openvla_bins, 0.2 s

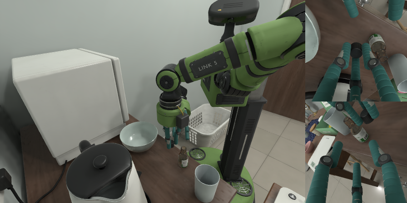R 114 121 577, -5 73 -68, -98 9 17, 50. L 62 137 519, 6 88 48, 99 -10 4, 22. Camera 1272, -6 -88 -48

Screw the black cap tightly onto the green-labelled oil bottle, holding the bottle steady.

127 141 119 128 128 128 125 133 118 117 126 105 117 3
